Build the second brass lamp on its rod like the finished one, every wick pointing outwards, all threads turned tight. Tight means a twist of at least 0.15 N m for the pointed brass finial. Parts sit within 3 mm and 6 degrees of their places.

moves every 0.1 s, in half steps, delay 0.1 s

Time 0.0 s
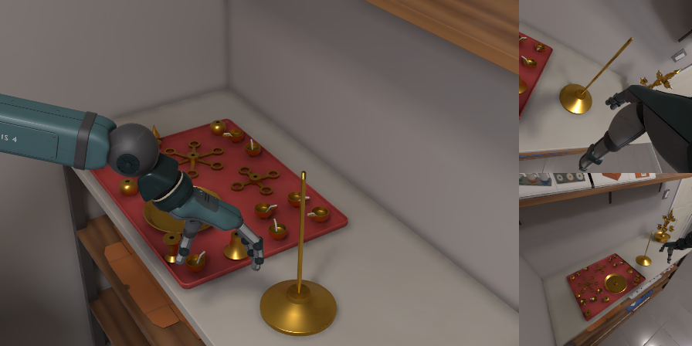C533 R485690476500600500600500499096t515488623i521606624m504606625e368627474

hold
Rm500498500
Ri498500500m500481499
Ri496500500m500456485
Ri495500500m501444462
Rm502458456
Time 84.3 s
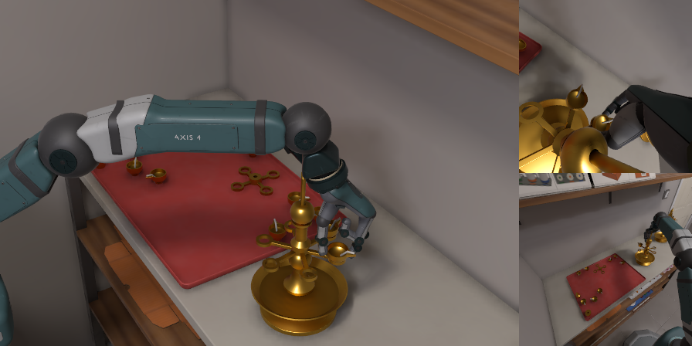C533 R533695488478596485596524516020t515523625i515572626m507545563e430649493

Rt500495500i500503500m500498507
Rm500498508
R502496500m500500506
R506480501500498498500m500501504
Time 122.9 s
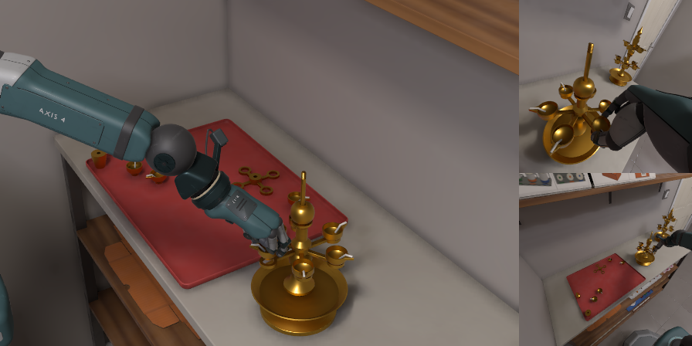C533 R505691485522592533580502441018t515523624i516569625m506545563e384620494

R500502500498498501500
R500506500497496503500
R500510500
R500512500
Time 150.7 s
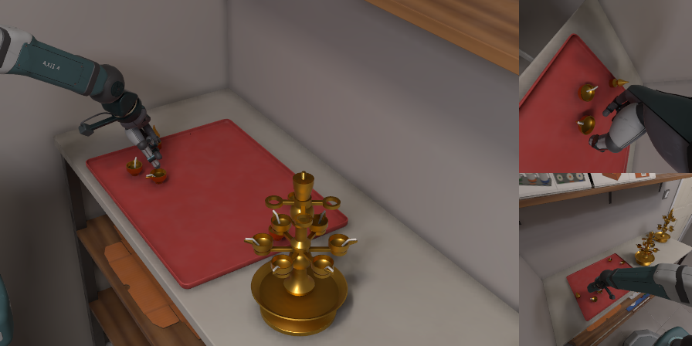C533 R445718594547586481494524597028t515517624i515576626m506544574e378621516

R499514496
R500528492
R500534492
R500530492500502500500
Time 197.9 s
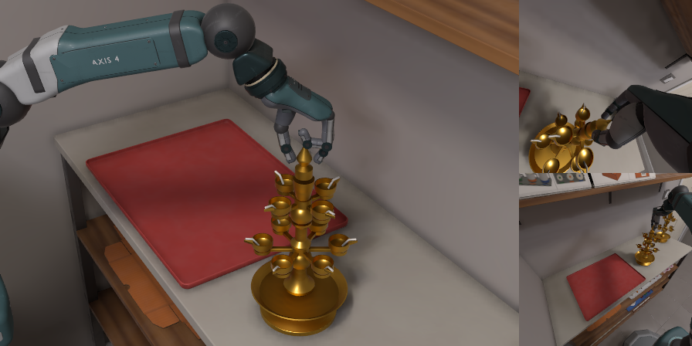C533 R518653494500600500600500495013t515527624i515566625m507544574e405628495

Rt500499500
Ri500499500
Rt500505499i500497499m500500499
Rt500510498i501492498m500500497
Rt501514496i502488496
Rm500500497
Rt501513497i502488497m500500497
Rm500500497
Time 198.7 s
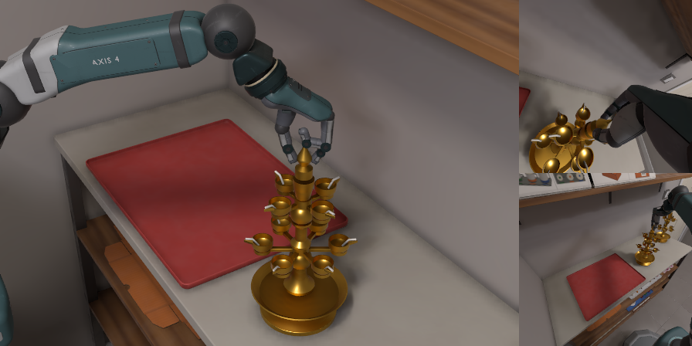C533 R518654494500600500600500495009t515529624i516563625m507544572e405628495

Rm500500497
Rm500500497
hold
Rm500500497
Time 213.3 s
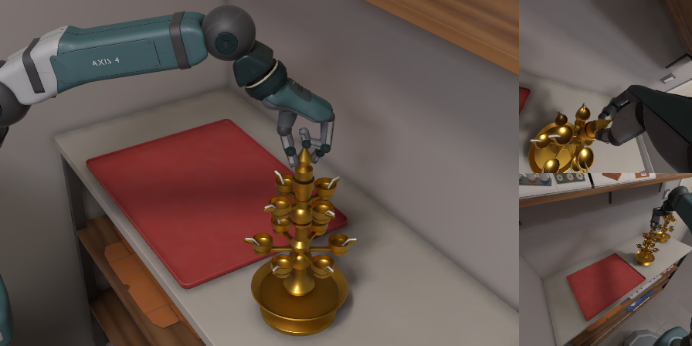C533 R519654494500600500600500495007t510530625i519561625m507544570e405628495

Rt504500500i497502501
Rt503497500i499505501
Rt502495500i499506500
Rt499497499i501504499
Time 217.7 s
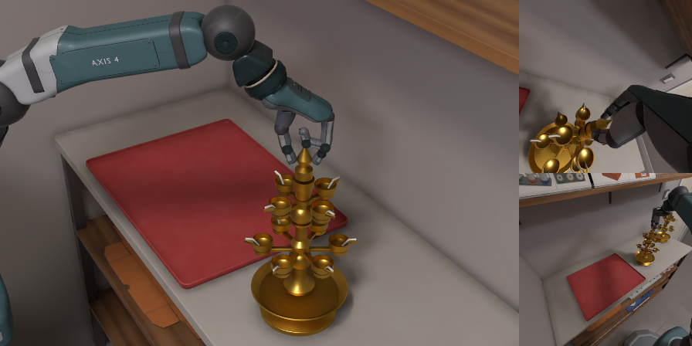C533 R518654494500600500600500495013t517527624i515565625m507544570e405628495

Rt485504500i513496500
Rt485507500i513493500
Rt493508500i507492500
Rt502511500i499490499
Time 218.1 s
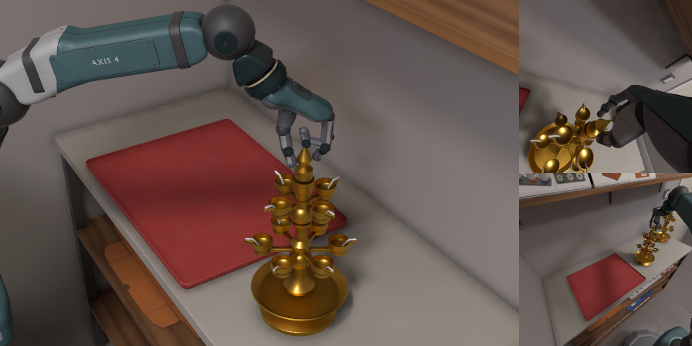C533 R519654494500600500600500495010t503528624i528564625m507544570e405628495

Rt510514499i494486497
Rt511514498i493487495
Rt512509499i494491496
Rt512509498
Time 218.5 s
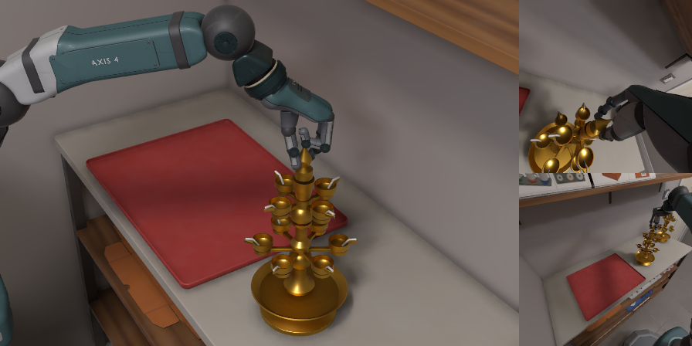C533 R518654493500600500600500495000t502535625i528556625m507544570e405628495

Rt513509498i495491496
Rt513510497i495490496
Rt513511496i494490495
Rt513513496i494489495
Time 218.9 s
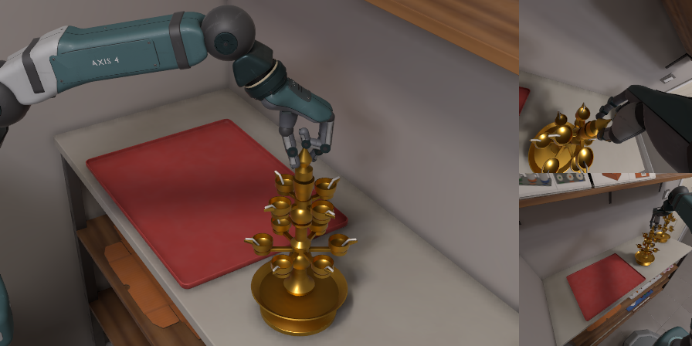C533 R518654493500600500600500495004t506532625i525559626m507544570e405628495

Rt512514495i495488495
hold
Ri499487496
Rt503498500i498504501
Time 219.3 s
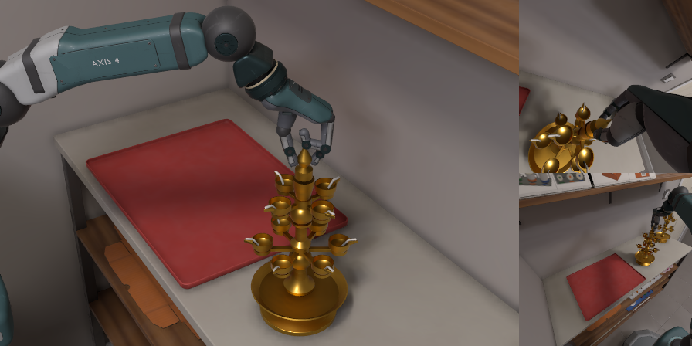C533 R519654493500600500600500495008t514530625i517561625m507544570e405628495

Rt502495500i498507501
Rt500496500i500506500
Rt494498500i506503500
Rt487502500i512498500
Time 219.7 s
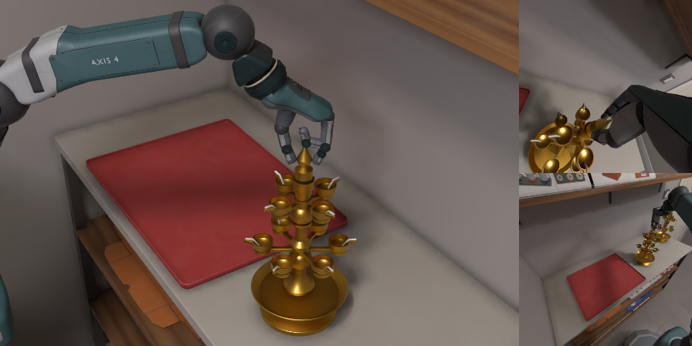C533 R518654494500600500600500495014t516526625i515566626m507544570e405628495

R500502500t485506500i515494500
Rt489508499i510492499
Rt498510499i502491498
Rt507513499i495488497
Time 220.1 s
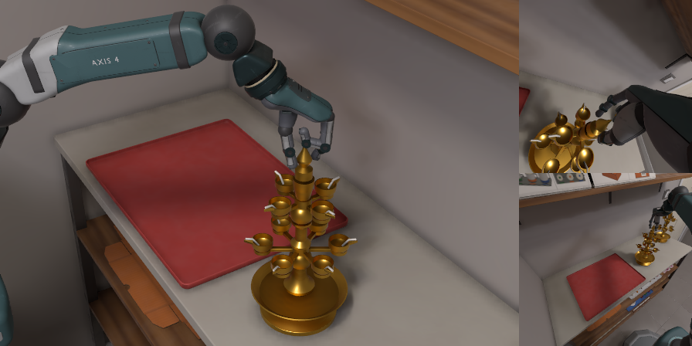C533 R519654494500600500600500495008t501530625i530562626m507544570e405628495

Rt511514498i492486496
Rt512509499i494490497
Rt512509499i495491497
Rt513509498i495491496
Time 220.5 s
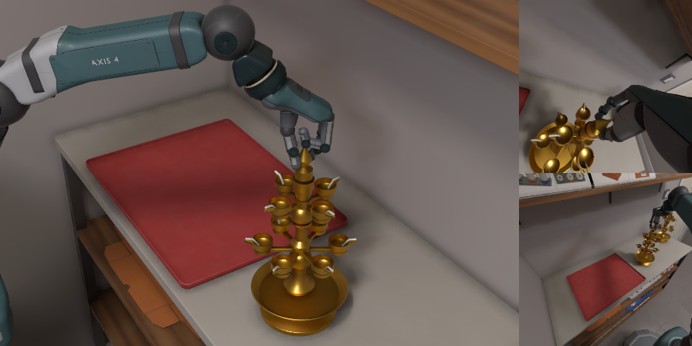C533 R518654494500600500600500495001t502535624i527557625m507544570e405628495

Rt513510497
Rt513511496i494490495
Rt512513496i494489495
Rt512514496
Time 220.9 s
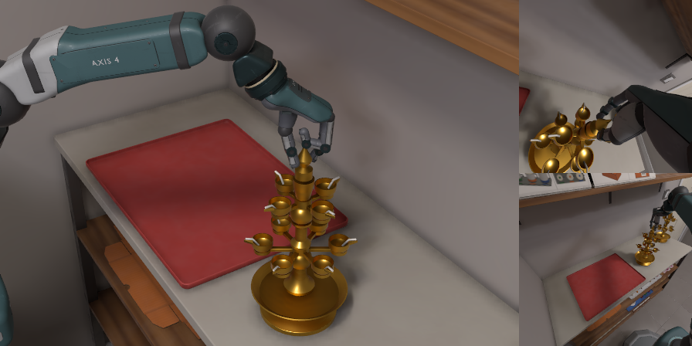C533 R519654493500600500600500495005t507531625i524559625m507544570e405628495

Rt511515496i497488496
Rt510515495
Rt504499499i497503500
Rt503496500i498505500
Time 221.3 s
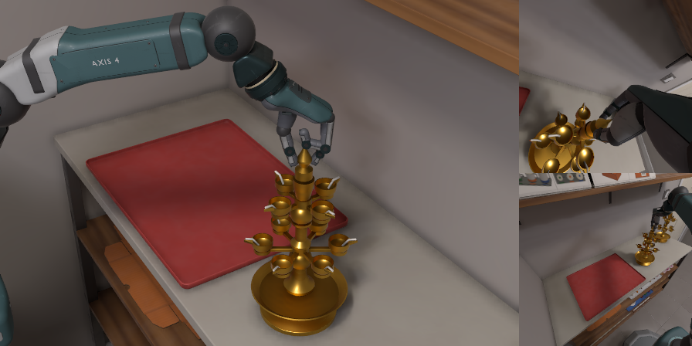C533 R519654493500600500600500495008t514530625i517561625m507544570e405628495

Rt502495500i499506500
Rt497497500i503504500
Rt489501500i509500500
Rt485505500i514495500
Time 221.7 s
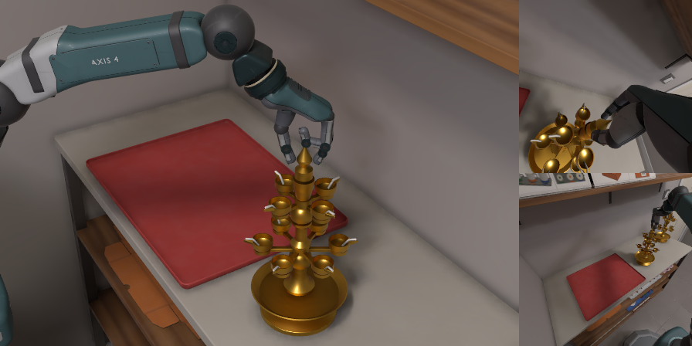C533 R518654494500600500600500495015t516525625i516567625m507544570e405628495

Rt486508500i513493500
Rt495509499i506492499
Rt504512499i497489498
Rt510514498i492486496
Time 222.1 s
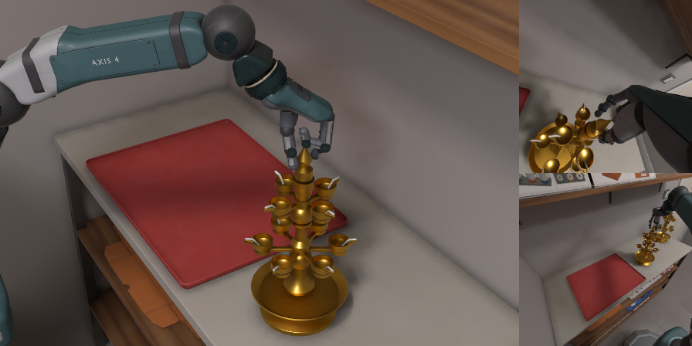C533 R519654494500600500600500495006t500532625i531561625m507544570e405628495

Rt513509499
Rt512509499i495491497
Rt512509498i495491496
Rt512510498i495491496
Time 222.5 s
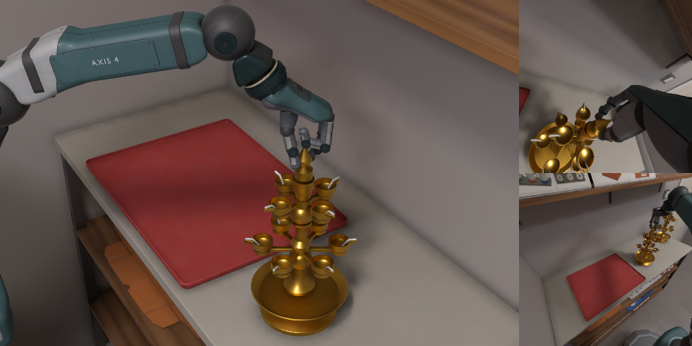C533 R518654493500600500600500495002t504534625i527557625m507544570e405628495

Rt512511497i494490495
Rt513512496
Rt513513495i495489495
Ri496488495
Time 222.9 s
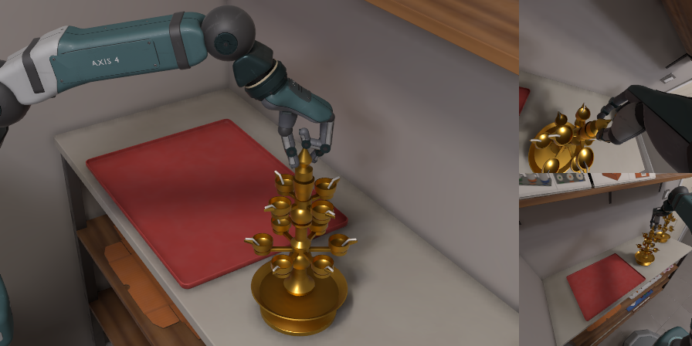C533 R519654493500600500600500495006t508531625i522560625m507544570e405628495

Ri497488496
Rt505500500i497502500
Rt504497500i498505500
Rt503496500i499506500
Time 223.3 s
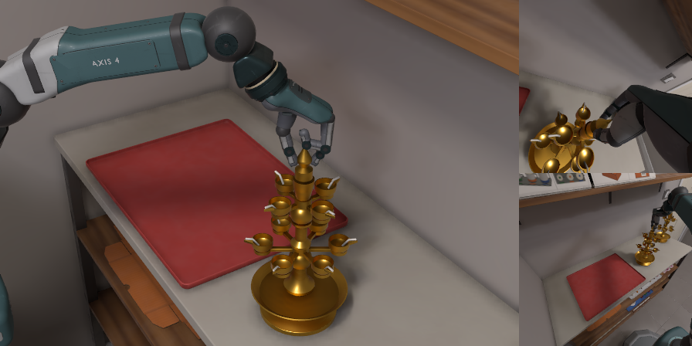C533 R519654493500600500600500495009t514529625i516562625m507544570e405628495

Rt499497500i501504500
Rt492499500i507501500
Rt486503500i512497500
Rt485507500i514493500
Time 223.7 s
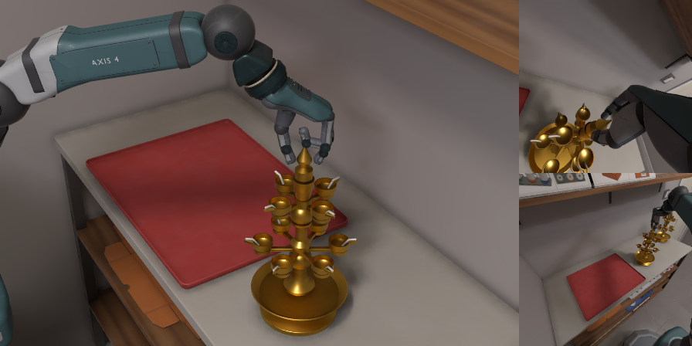C533 R519654494500600500600500495015t514525625i517567625m507544570e405628495

Rt491508500i509492500
Rt500511499i501490498
Rt508514499i494487497
Rt511514498i492486496
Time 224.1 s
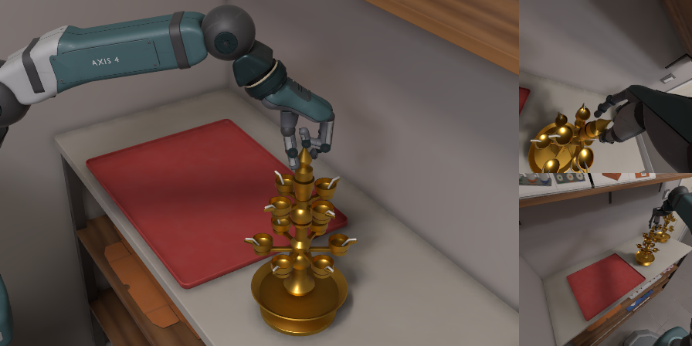C533 R519654494500600500600500495003t501533625i530558625m507544570e405628495

Rt512509499i494491497
Rt512509498
Rt513509498i495491496
Rt513511497i494491495
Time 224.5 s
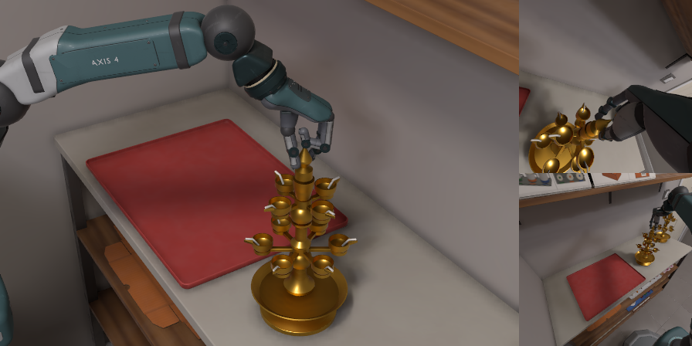C533 R518654494500600500600500495002t504533625i527557625m507544570e405628495

R500500500t513512496i494490495
Rt513513495i494490495
Rt512514495i495488495
Ri496488496
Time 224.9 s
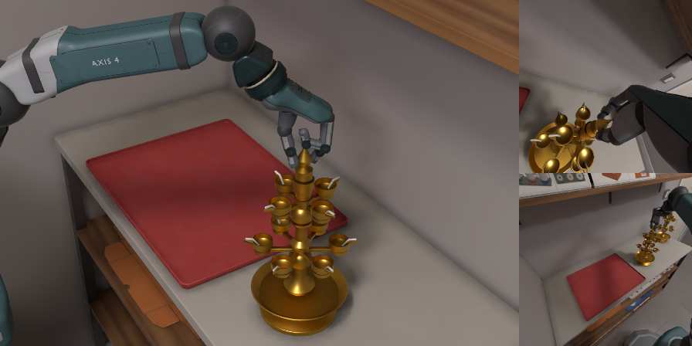C533 R519654493500600500600500495007t509531625i521560625m507544570e405628495

Rt509515495
Rt503499500i498503501
Rt502495500i499506500
Rt500495500
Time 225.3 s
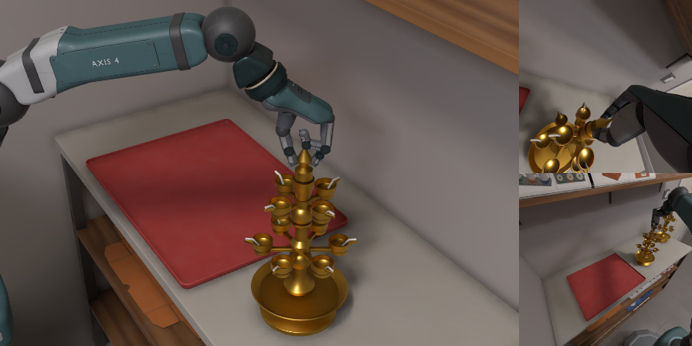C533 R519655493500600500600500495009t516529625i515562625m507544570e405628495

Rt495498500i505503500
Rt489502500i511499500
Rt485506500i514495500
Rt488508500i511493500
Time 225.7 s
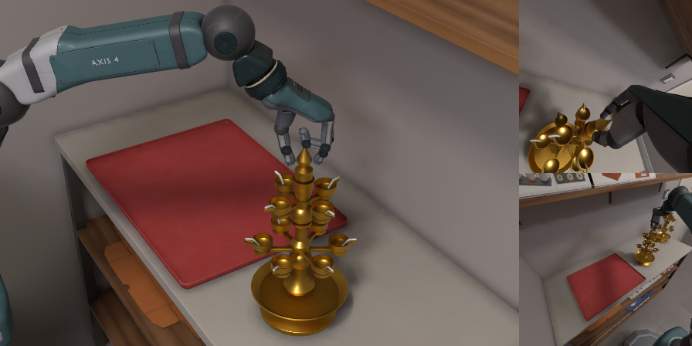C533 R519654494500600500600500495015t511526625i520567626m507544570e405628495

Rt496509499i504491499
Rt505512499i496488498
Rt511514498i493486496
Rt513509500i494490497
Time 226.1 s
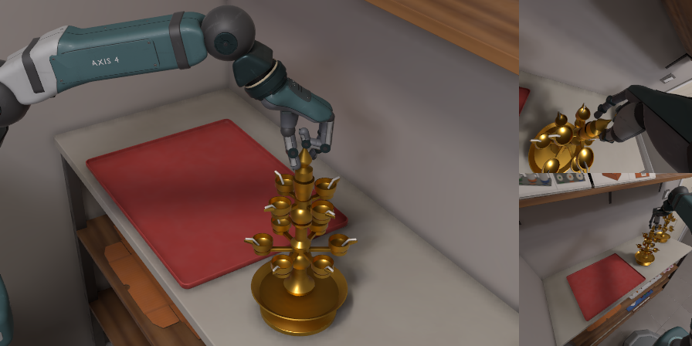C533 R518654493500600500600500495001t501534624i529557625m507544570e405628495

Rt512509499i495491496
Rt512509498i494491496
Rt512510497
Rt513511496i494490495
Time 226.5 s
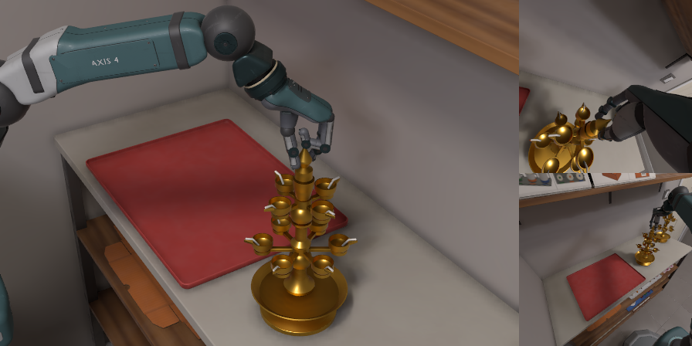C533 R518654493500600500600500495003t505533625i526558626m507544570e405628495

Ri494489495
Rt512513496i494489495
Rt511514495
Rt510515495
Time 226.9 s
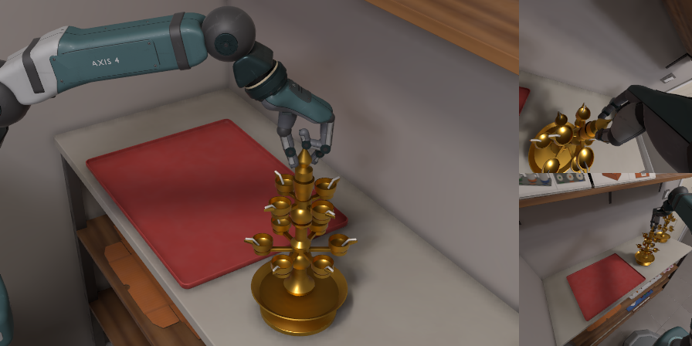C533 R519654493500600500600500495007t510530625i519561625m507544570e405628495

Rt505500499i498502500
Rt503497500i498505500
Rt502496500i498506500
Rt497497500i502504500
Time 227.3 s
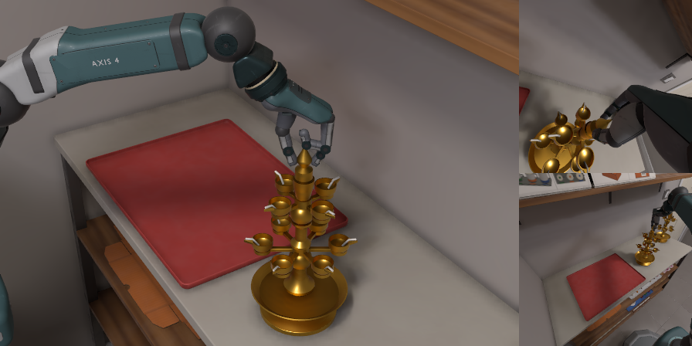C533 R519654494500600500600500495011t516528624i515563625m507544570e405628495

Rt491500500i509501500
Rt485504500i513496500
Rt485507500i513493500
Rt492508500i507492500
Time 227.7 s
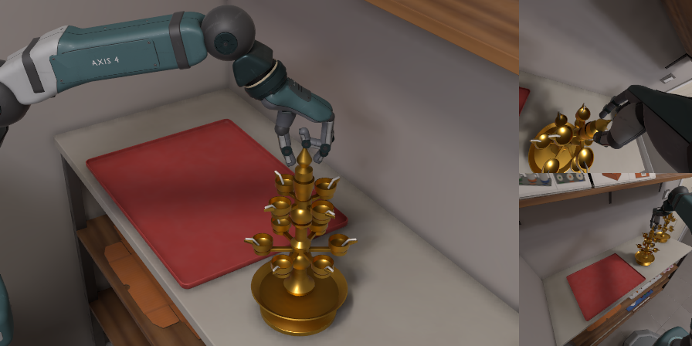C533 R519654494500600500600500495014t508526625i523566625m507544570e405628495

Rt502511499i499490498
Rt510514498i494486496
Rt511514498i493487496
Rt512508499i494491497
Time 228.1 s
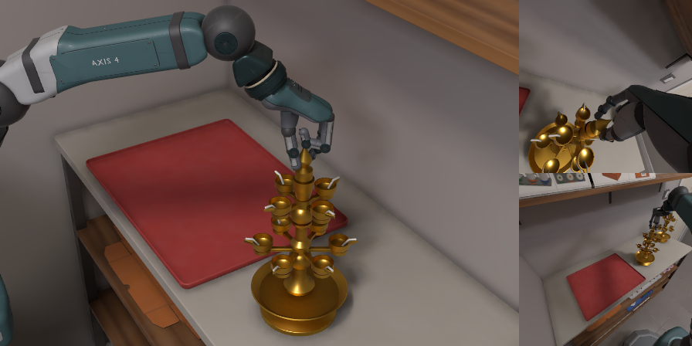C533 R518654493500600500600500495000t502535624i528557625m507544570e405628495

Rt512508499
Rt513509498i494491496
Rt513510497
Rt513512496i494490495
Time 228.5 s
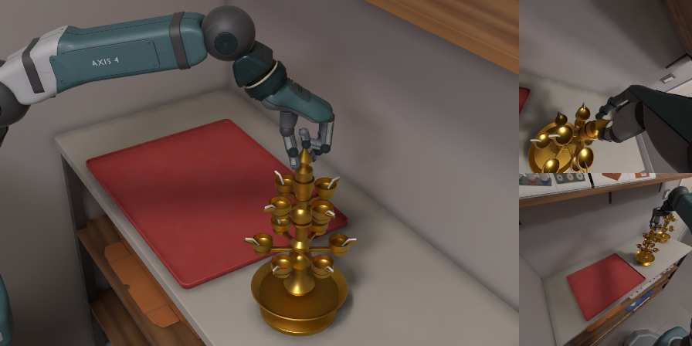C533 R519654493500600500600500495003t505533625i525558626m507544570e405628495

Rt513513496i495489495
Rt512514495i496488495
hold
Rt509515495i499487496
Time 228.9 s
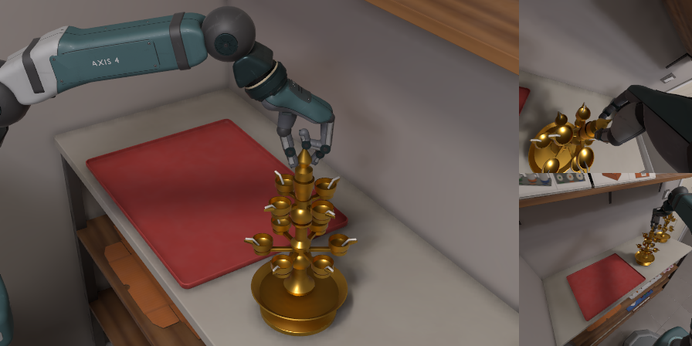C533 R519654493500600500600500495008t511530625i518561625m507544570e405628495

Rt504498500i498504500
Rt503495500i498506500
Rt500496500i500506500
Rt493498500i505503500
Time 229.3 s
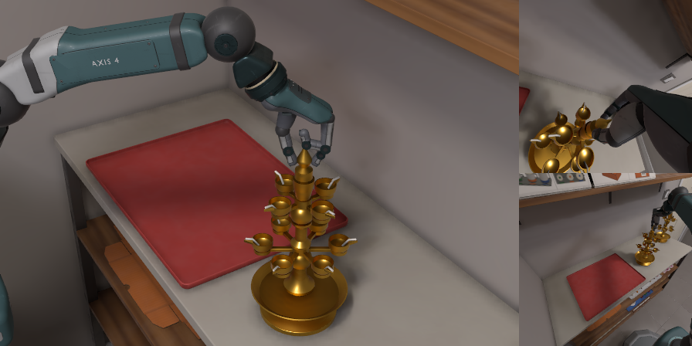C533 R519654493500600500600500495012t516527625i515564625m507544570e405628495

Rt487502500i512498500
R500502500t484506500i514494500
Rt489508500i510492500
Rt498510499i502491499
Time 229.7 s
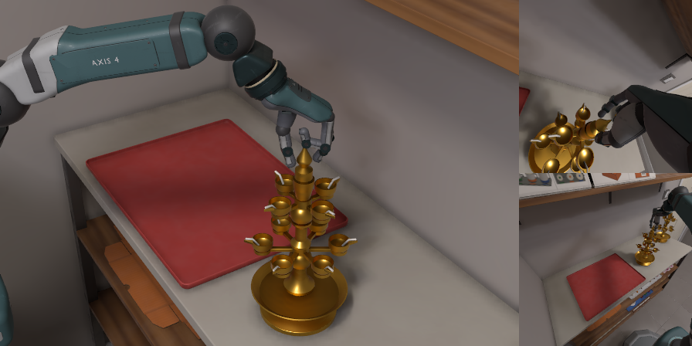C533 R519654494500600500600500495012t504527625i526565625m507544570e405628495

Rt507513498i495488497
Rt512514498i493486496
Rt513509499i495491497
Ri495491497
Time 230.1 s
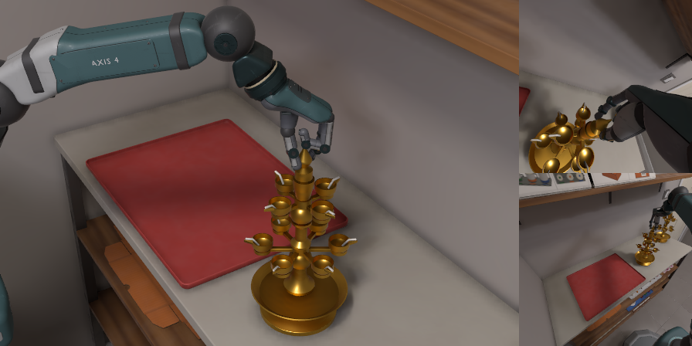C533 R518654494500600500600500495000t502535624i528556625m507544570e405628495

Rt512509498i494491496
Rt513510497
Ri494490495
Rt513512496i494490495
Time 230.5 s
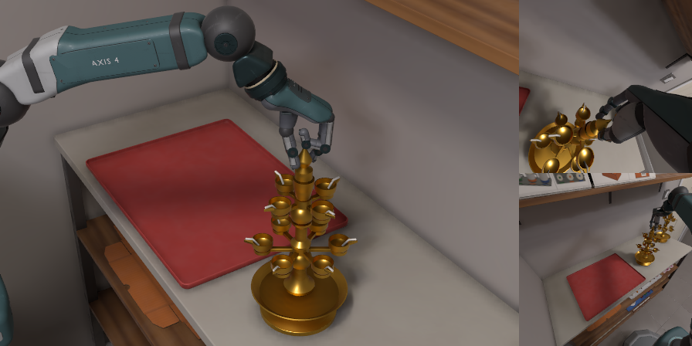C533 R519654493500600500600500495004t505532625i525558626m507544570e405628495

Rt512513495
Rt511514495i496488495
Rt510515495i499487496
Rt505499500i498503500
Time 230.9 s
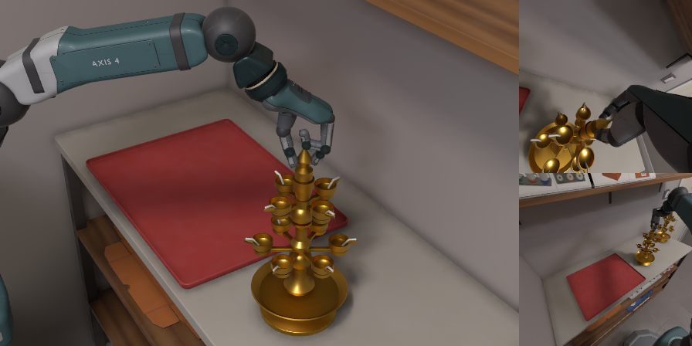C533 R519655493500600500600500495008t512530624i518561625m507544570e405628495

Rt503496500i499506500
Rt502496500i499506500
Rt496497500i503504500
Rt489501500i509500500
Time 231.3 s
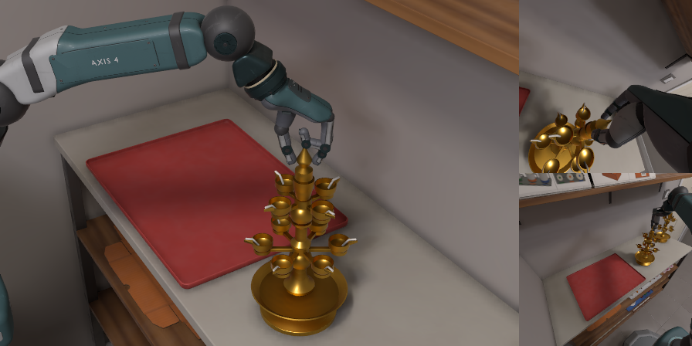C533 R518654494500600500600500495014t516526624i515566625m507544570e405628495

Rt485505500i514495500
Rt486508500i512493500
Rt495509500i506491500
Rt504512499i498489498
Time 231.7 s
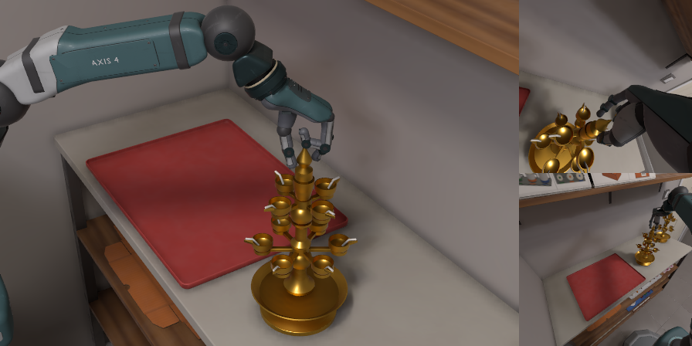C533 R518654494500600500600500495010t502529625i529563625m507544570e405628495

Rt511514498i493486496
Rt513509499
Ri494491497
Rt512509498
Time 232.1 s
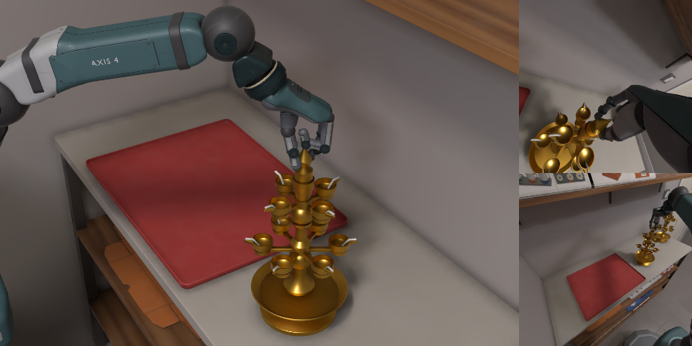C533 R518654493500600500600500495000t502535625i528556625m507544570e405628495

Rt512510498i494491496
Rt512511496i494490495
Rt513512496i494490495
Ri495489495
